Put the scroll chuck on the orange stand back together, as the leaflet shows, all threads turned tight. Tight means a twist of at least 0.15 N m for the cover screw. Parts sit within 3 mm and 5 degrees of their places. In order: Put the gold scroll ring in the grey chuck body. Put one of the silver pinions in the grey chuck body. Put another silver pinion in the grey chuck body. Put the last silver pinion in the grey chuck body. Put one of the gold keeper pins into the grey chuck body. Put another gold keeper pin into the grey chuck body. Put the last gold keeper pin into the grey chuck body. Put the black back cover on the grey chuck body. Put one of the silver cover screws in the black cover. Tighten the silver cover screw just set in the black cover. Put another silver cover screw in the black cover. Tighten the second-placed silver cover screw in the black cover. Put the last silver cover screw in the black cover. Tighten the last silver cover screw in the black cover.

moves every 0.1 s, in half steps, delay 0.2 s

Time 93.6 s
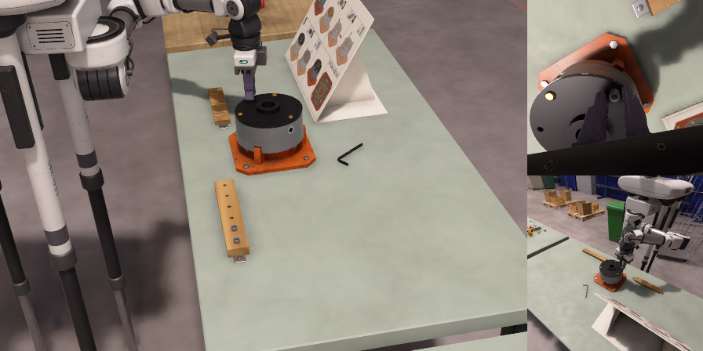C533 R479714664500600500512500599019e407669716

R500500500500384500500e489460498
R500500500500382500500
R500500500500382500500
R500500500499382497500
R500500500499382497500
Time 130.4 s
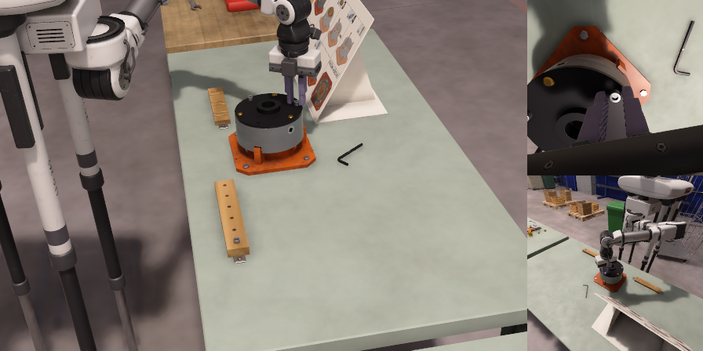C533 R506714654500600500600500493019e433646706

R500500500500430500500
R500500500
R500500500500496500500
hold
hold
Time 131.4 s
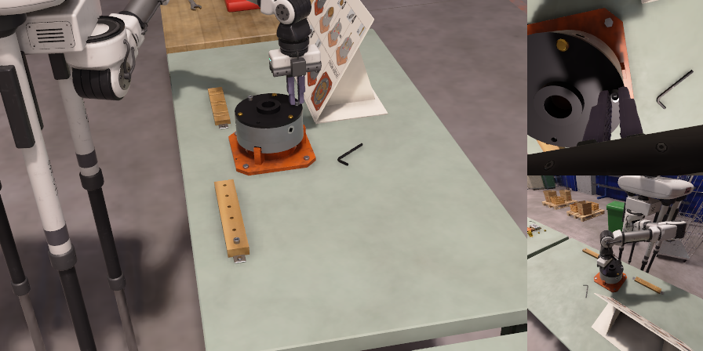C533 R506714654500600500600500500011e433648706

R500500500500618500500
R500500500500616500500
R500500500500616500500
R500500500500618500500
R500500500500618500500
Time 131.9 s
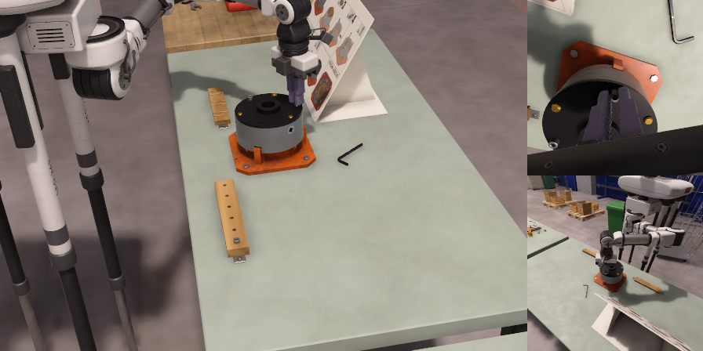C533 R506714654500600500546501411011e435656708

R500500500500618500500
R500500500500618500500
R500500500500618500500
R500500500500618500500
R500500500500618500500
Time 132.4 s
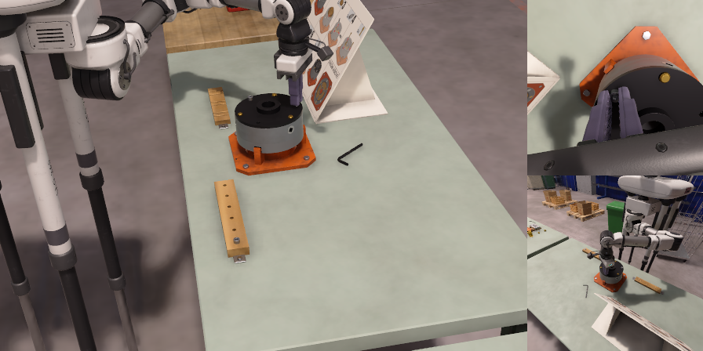C533 R506714654500600501442501418011e435662709

R500500500500616500500
R499500502500616500500e504526500
R499500502500618500500
R499500502502618501500
R499500502502618501500
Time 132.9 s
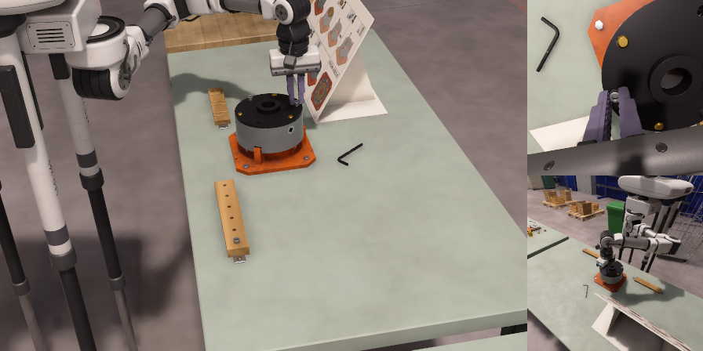C533 R506714654500600500401500513011e436668709

R500500500502618501500e497484501
R499500502502618501500
R499502502502618501500
R499502502501618503500
R499502502502608501510
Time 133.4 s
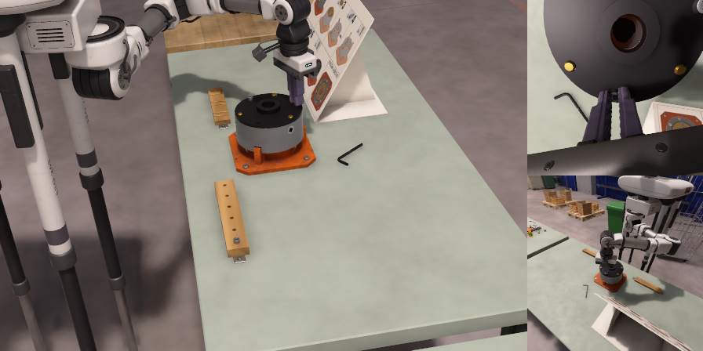C533 R506714654500600501466500594011e436668709

R499500502500568500508
R499500502500526500500
hold
hold
hold
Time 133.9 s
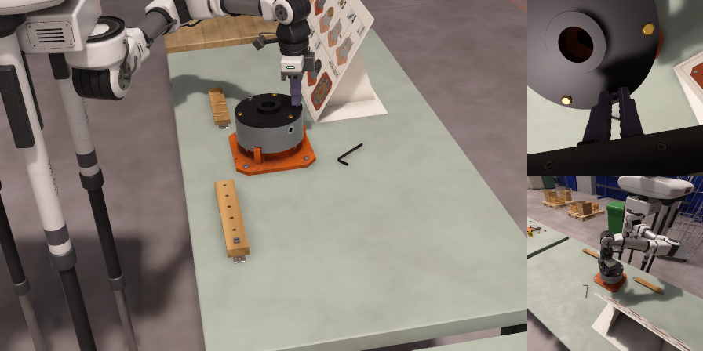C533 R507714654500600500519500598011e437670709

hold
hold
R500502500500492500500
R500500500500452500500
R500500500500408500500
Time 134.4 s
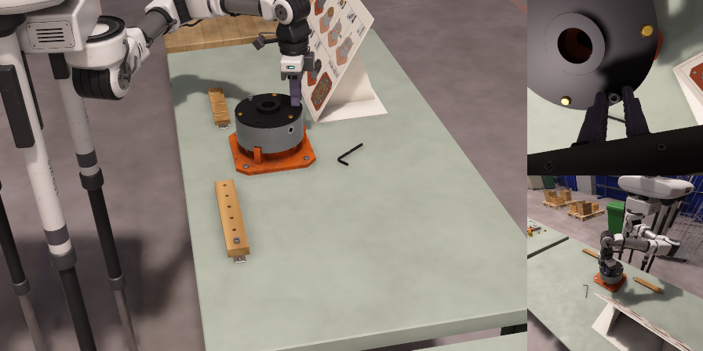C533 R506714654500600501516499599019e436670709

R500500500500386500500
R500500500500382500500
R500500500500382500500
R500500500500382500500
R501500498500382500500
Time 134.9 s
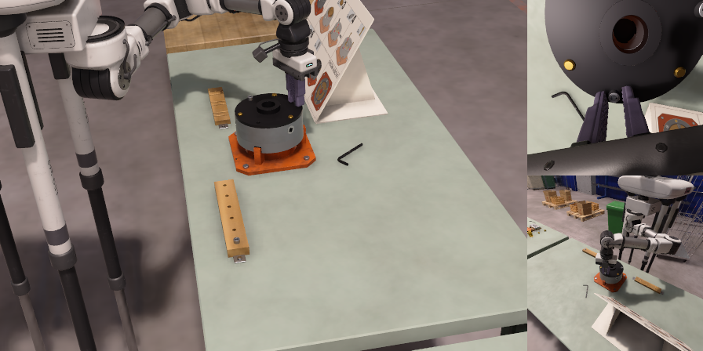C533 R506714654500600501427499568019e436665709

R500500500500382500500
R500500500498384499500
R500500500498384499500
R500500500500382500500
R500500500500382500500
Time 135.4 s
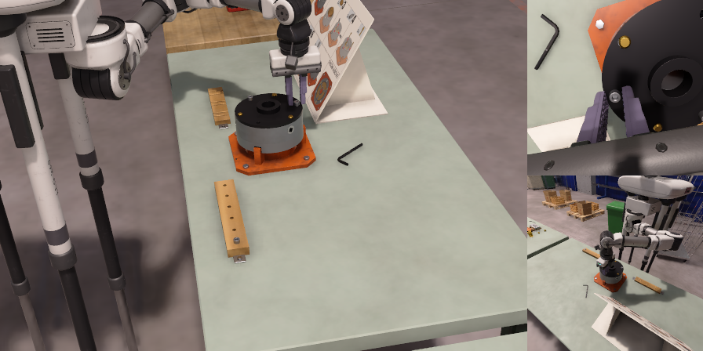C533 R506714654500600500406500467019e435660709

R500500500500382500500
R500498500500382500500
R501498498501382498500
R501500498501382498500
R500500500500384500500
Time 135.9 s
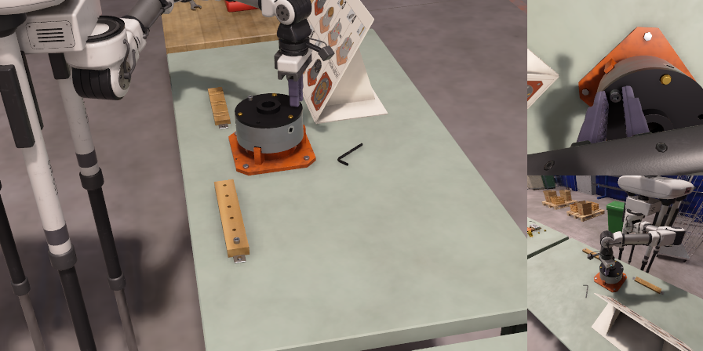C533 R506714654500600501486501401019e434652707

R498500499500384500500
R498500499500382500500e495474492
R500500500500382500500e499502502
R502500501500382500500e501506503
R500500500500382500500e501498498
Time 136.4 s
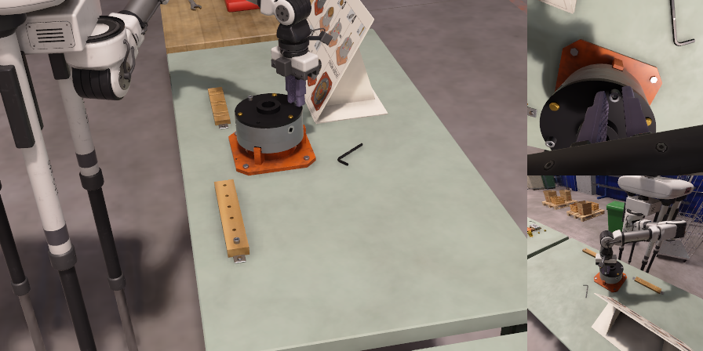C533 R506714654500600501581501442019e433646706

R500500500500382500500e502508501
R500500500500392500482
R500500500500432500500
R500500500500474500500
hold
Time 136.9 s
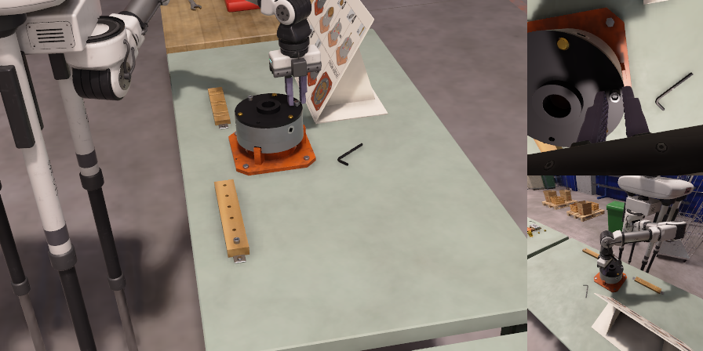C533 R506714654500600500595500532011e433645705

hold
hold
R500500500500548500500
R500500500500598500500
R500500500500616500500
R500500500500616500500e503536511
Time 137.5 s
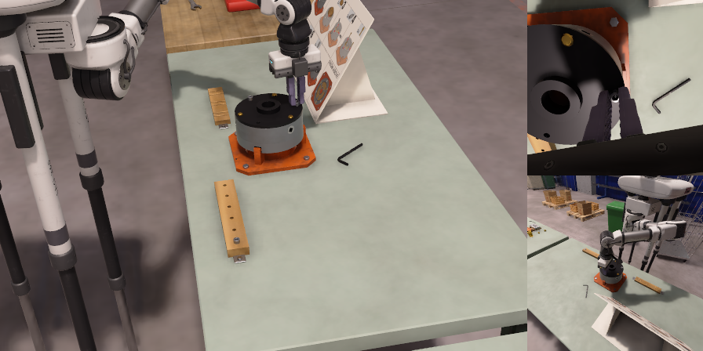C533 R506714654500600500600500500011e433648706

R500500500500618500500
R500500500500618500500
R500500500500618500500
R500500500500618500500
R500500500500618500500
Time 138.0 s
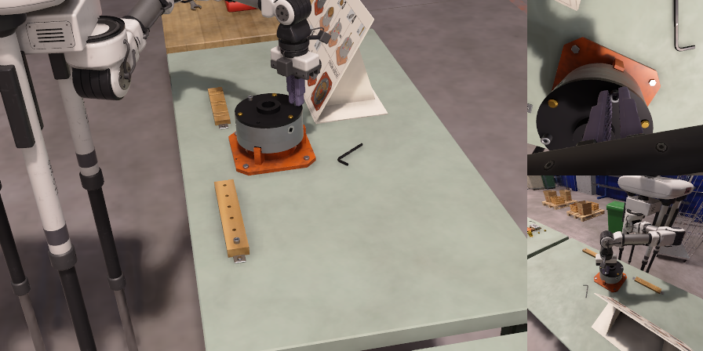C533 R506714654500600501555501417011e435656708

R500500500500616500500
R500498500500616500500e506526501
R499498502500618500500
R499498502500618500500
R499498502500618500500
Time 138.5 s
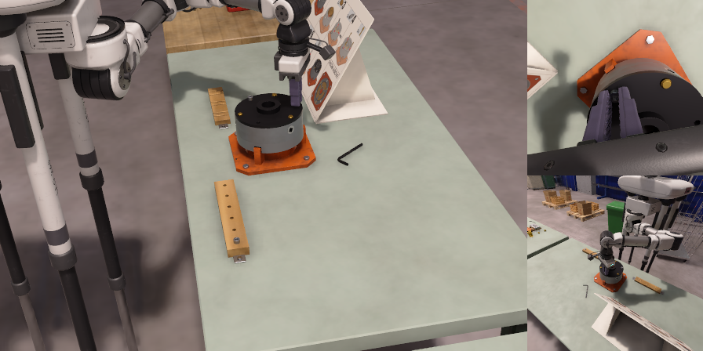C533 R506715654500600501452501412011e435663709

R499498502500618500500
R499498502500618500500
R499498502502618501500
R499498502502616501500
R499498502502616501500
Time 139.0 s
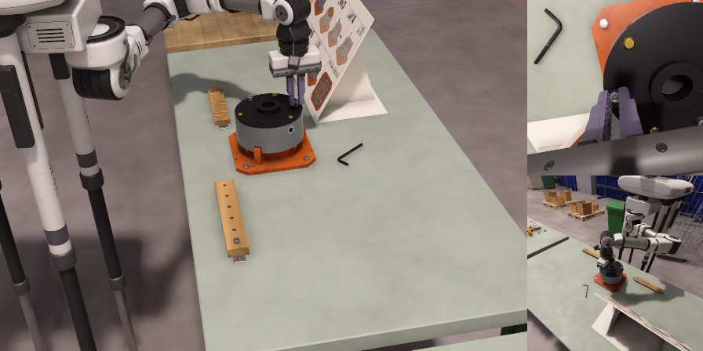C533 R506715654500600500400500503011e436667709

R499498502502618501500e497488501
R499498502502618501500
R499498502502618501500
R499498502502618501500
R499498502502610501510
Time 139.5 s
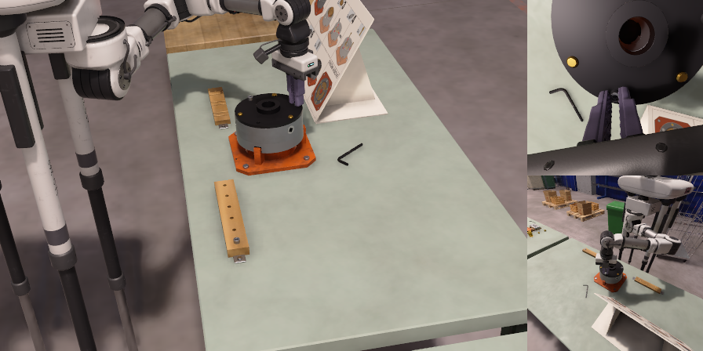C533 R506715654500600501466500594011e436668709

R499498502502570501508
hold
hold
hold
hold
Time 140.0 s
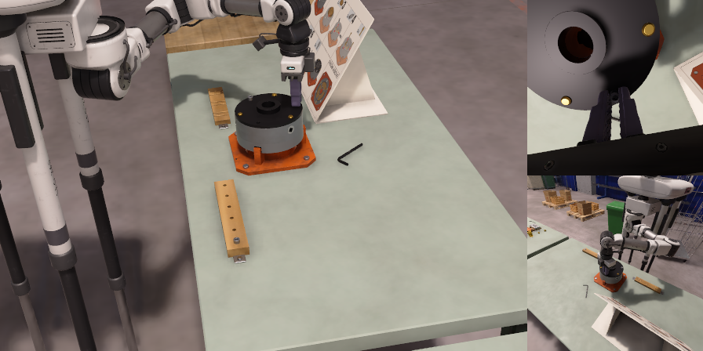C533 R506714654500600501518499598019e437670709

R501500498500492500500
R500500500500452500500
R500500500500408500500
R500500500500386500500
R500500500498382499500
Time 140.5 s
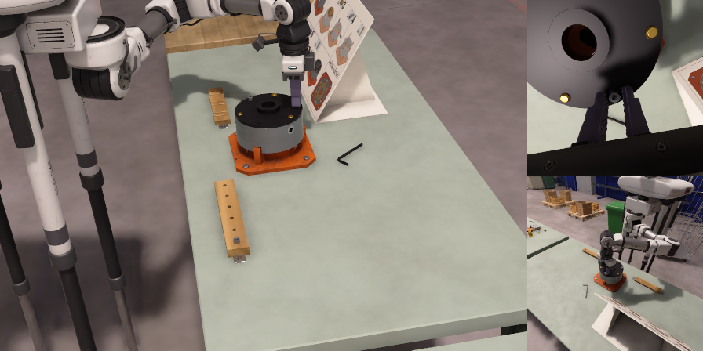C533 R506714654500600501494499600019e436668709

R500500500498382499500
R500500500500384500500
R500500500500384500500
R500500500500382500500
R500500500500382500500
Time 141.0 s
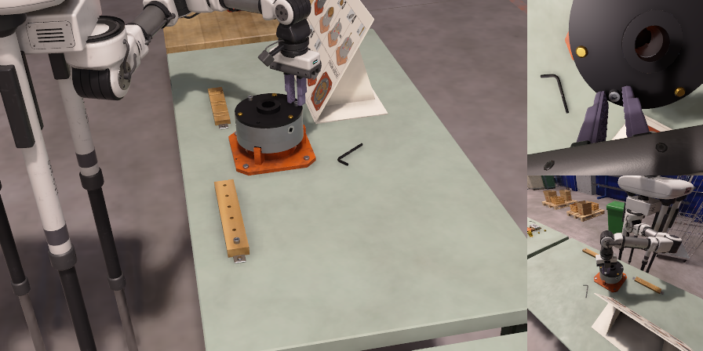C533 R506714654500600501409499541019e436663709

R500500500500382500500
R500500500500382500500
R500500500500382500500
R501500498501382498500
R501500498501382498500
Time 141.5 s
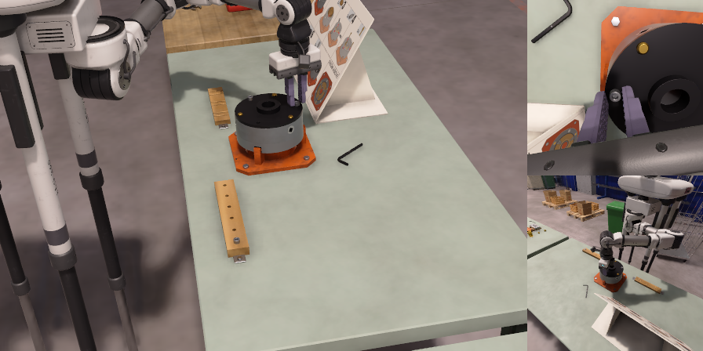C533 R506714654499600501421500438019e435656708

R498500499498384499500e496480495
R500498500498384499500
R500500500500382500500
R500500500500382500500
R501500498500382500500
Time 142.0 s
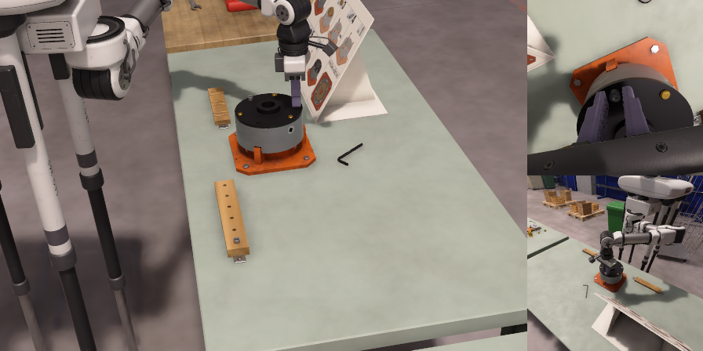C533 R506714654500600500518500402019e434649706

R500500500500382500500e500498500
R500500500500384500500e501508503
R500500500500384500500e500500500
R500500500502382501500e502504501
R500500500500390500481
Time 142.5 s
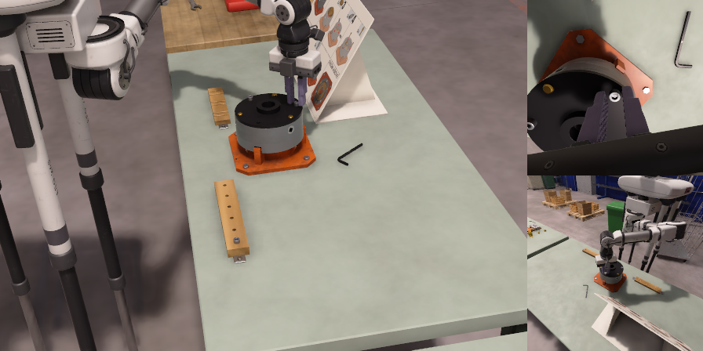C533 R507714654500600500596500471019e433646706

R500500500500430500500
hold
hold
R500500500500500500500
hold
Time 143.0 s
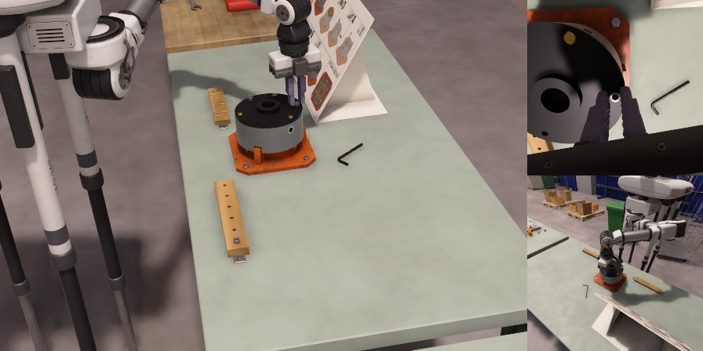C533 R506714654500600501594500534011e433645705

R500500500500508500500
R500500500500546500500
R500500500500588500500e504532509
R500500500500610500500
R500500500500612500500
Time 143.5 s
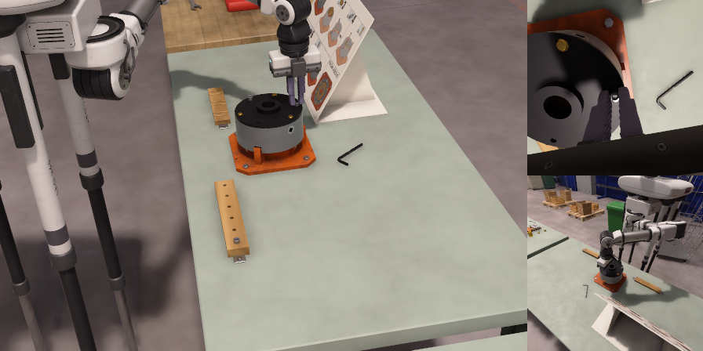C533 R506714654500600501600500501011e433648706

R500500500500612500500
R500500500500612500500
R500500500500614500500
R500500500500614500500
R500500500500612500500
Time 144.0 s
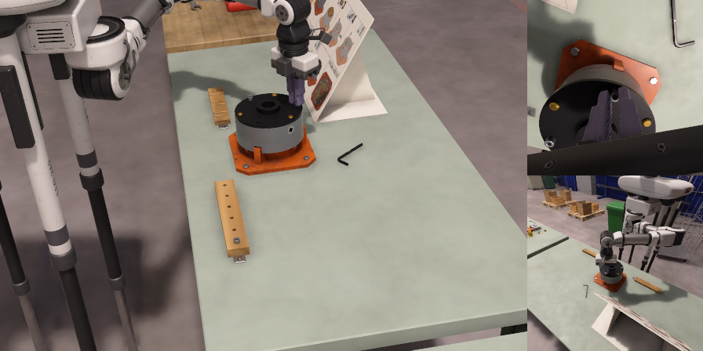C533 R506714654500600501551500414011e434655708

R500500500500612500500
R500500500500612500500e505528503
R500500500500612500500
R500500500500614500500
R499500502502614501500
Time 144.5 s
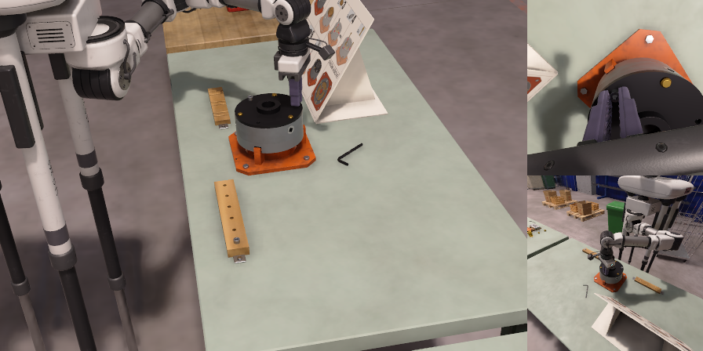C533 R506715654500600500451500413011e435662709

R499500502502612501500
R499500502500612500500
R499500502499612502500
R499500502502614501500
R499500502502614501500
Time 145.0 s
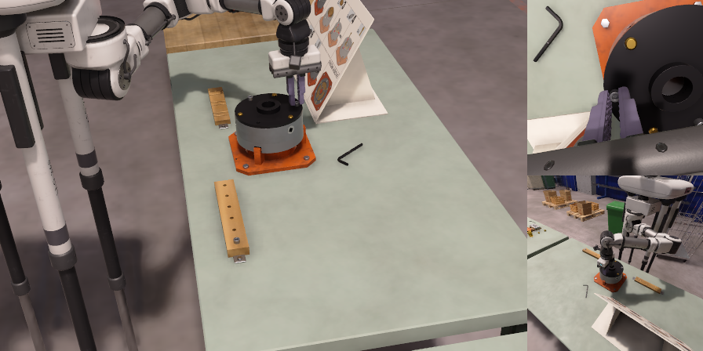C533 R506715654500600500400500499011e436667709

R499500502502608501500
R499500502500588500500e498488499
R499500502500568500500
R499500502502556501500
R499500502502554501500
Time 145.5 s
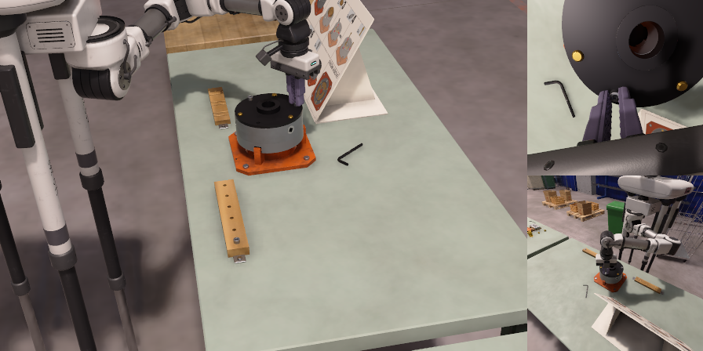C533 R506715654500600500435500576011e436667709

R499500502500554500500
R499500502500556500500
R499500502502556501500
R499500502502552501500
R499500502500532500500
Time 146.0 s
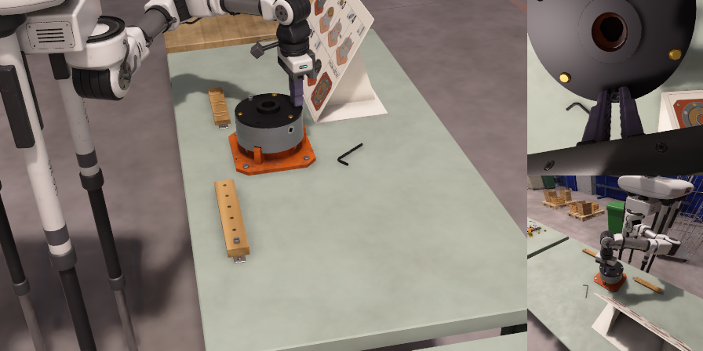C533 R507715654500600501479499598012e436669709

R499500502500512500500
hold
hold
R499500502502500501512
hold
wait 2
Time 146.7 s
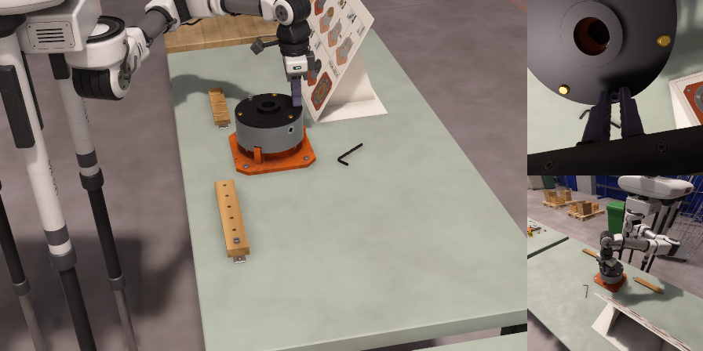C533 R506715654500600501493499600012e437669709

hold
hold
hold
hold
R498472496500498500500
R495450485500490500503e500454496
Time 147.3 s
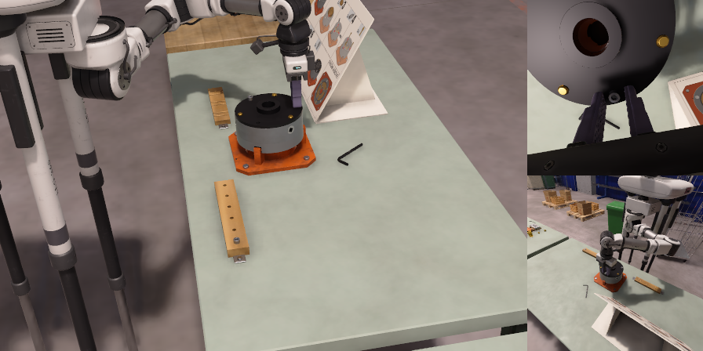C533 R506715654500600501493499600024e437669709

R483468452500468500500e512450489
R469504417500448500500e528468482
R464524399500438500500e536478480
R462526398498434499500e543480473
R462524398498432499500e551484468
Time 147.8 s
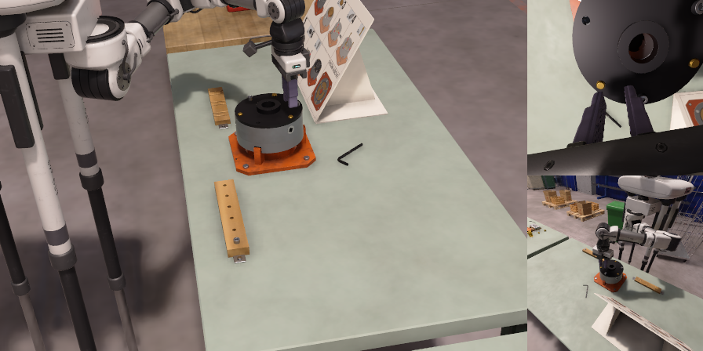C533 R501711639500600501461499592024e442659706

R462524398497432501500
R462524398499434502500
R462524398500434500500
R462524398498434499500
R460524397498434499500
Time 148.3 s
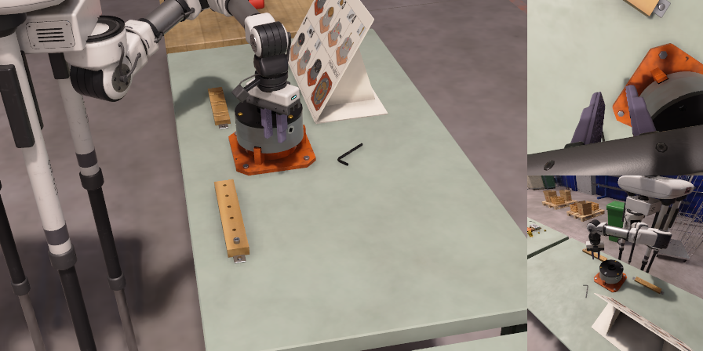C533 R491717611500600501415499552027e458654694

R462524398497432501500
R462524398497432501500
R462524398500434500500
R462524398500434500500
R462524398498434499500
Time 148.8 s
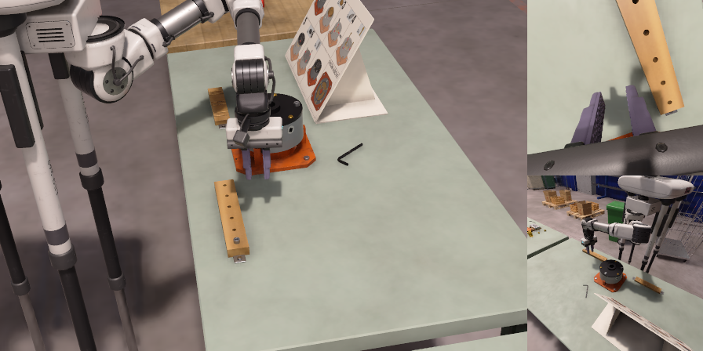C533 R481725581500600501401500487027e476649672

R462524398498434499500
R463522404500438500500
R469520417499444502500
R481512451497466501500
R493504484498488499500
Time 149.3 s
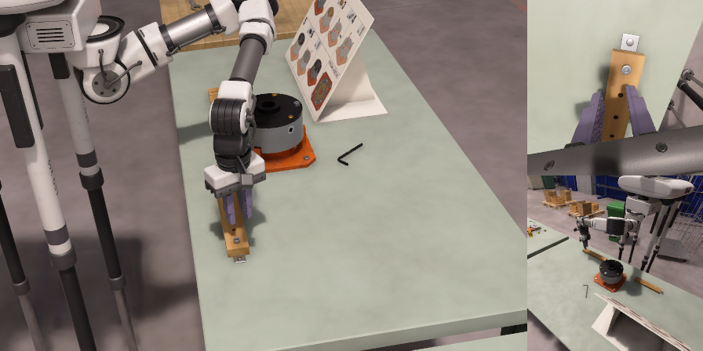C533 R473730558499600501420500440027e487647643

hold
hold
R502514501
R502530501
R502538501
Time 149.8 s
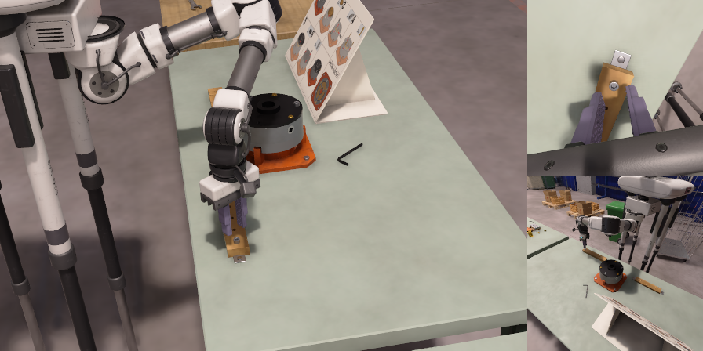C533 R472732556500600501424500435027e488648641

R500534500
R500520500
hold
hold
R500500500500500500473
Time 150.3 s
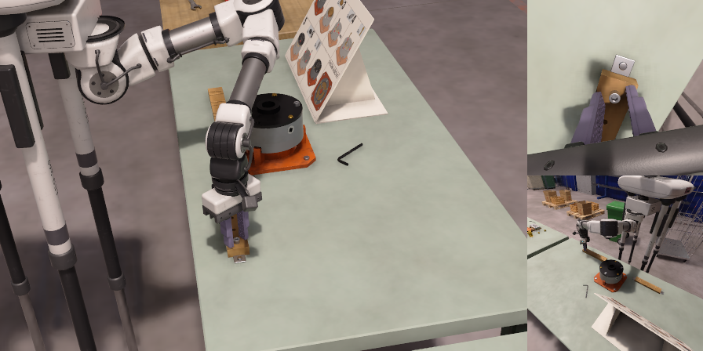C533 R472738556500600501424500436027e489651640

hold
hold
hold
hold
hold
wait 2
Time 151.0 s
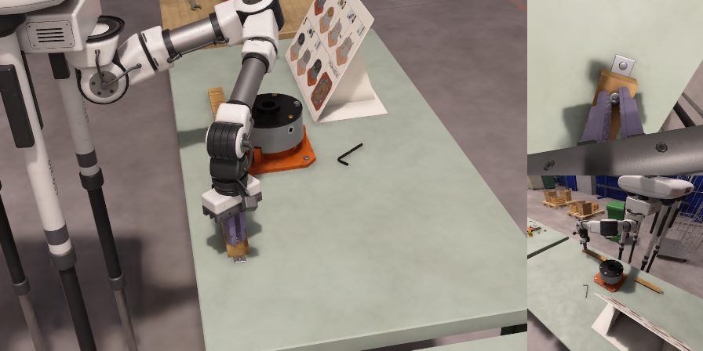C533 R472738556500600501423500436012e489651640

R501470503500498500500
R503440511500492500500
R506426536500468500500e483480558
R511428566500442500500e476494587
R516444588500424500500e468498605
R517462598502414501500e460506609
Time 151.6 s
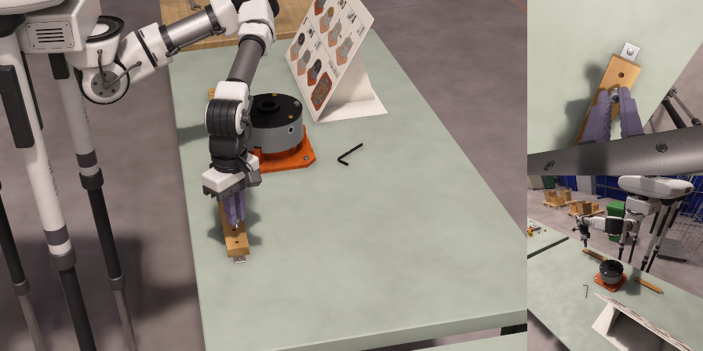C533 R473724563500600500440500420011e485647651

R516474599502410501500e449498607
R517480600502410501500e436482602
R517480600502408501500e435500601
R517480600500408500500e429512595
R517480600501410498500e419498588
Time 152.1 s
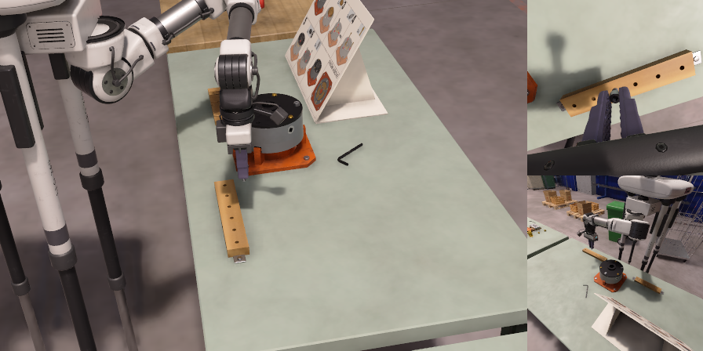C533 R477716590500600500518500402011e470646679

R517478600503412499500
R516478599502412501500
R516480599500410500500e407498562
R517482600500410500500e415520557
R516486595500414500500e418510545
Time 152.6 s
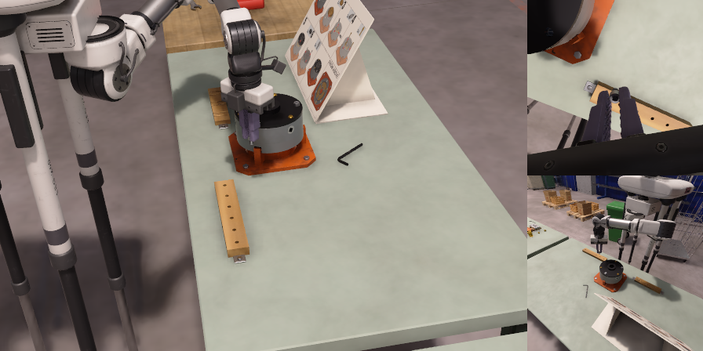C533 R481711617500600500585500448011e445645699

R512496578502428501500e433494529
R511504559502448501500e453492515
R507506530500472500500e474496507
Re492498502
R500500500
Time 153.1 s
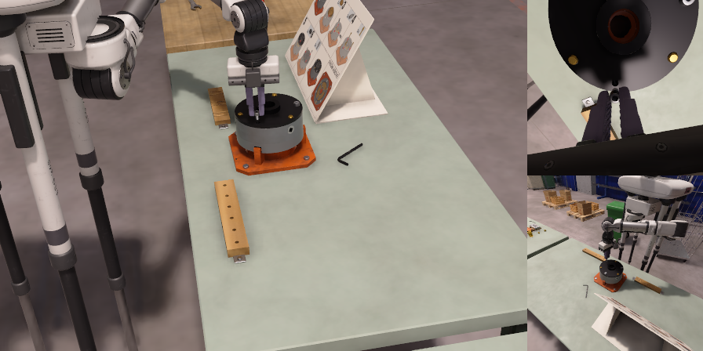C533 R484710635500600500600500503011e429646707

hold
R500502500
R500510500
R499518497
R499522497
R499522497
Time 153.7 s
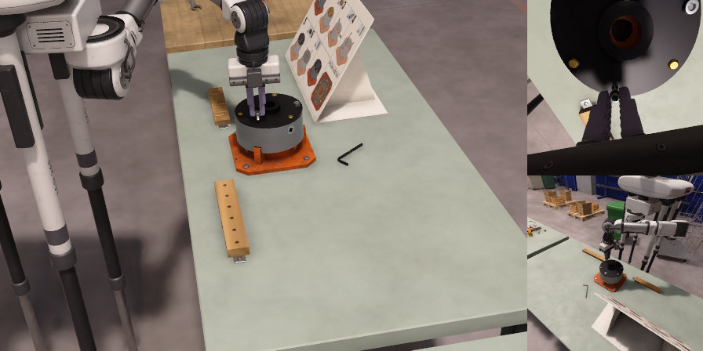C533 R484711635500600500600500503011e429646707

R500514500
hold
hold
R501506498500548500500
R501506498500596500500e509536508
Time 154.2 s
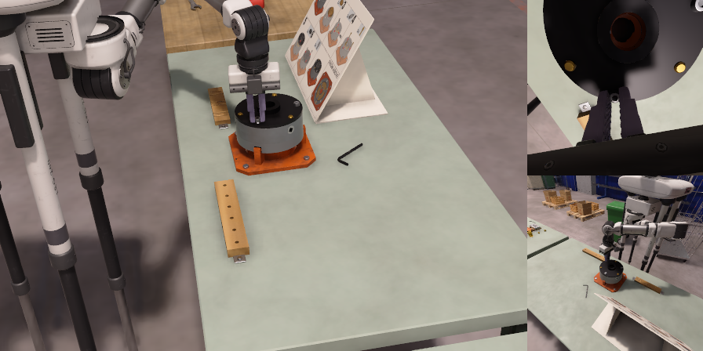C533 R483714635500600500600500503012e430647707

R501506498500616500500
R503506499500618500500
R503506499500620500500e509544508
R503506499500618500500
R503506499500618500500
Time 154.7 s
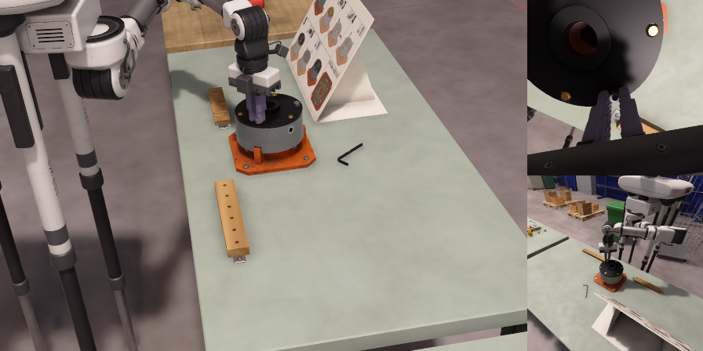C533 R483714635500600500557500418012e432656709

R503506499500620500500
R503506499500620500500e511544502
R503504499500618500500
R504504498500618500500
R504504498500620500500e507522500
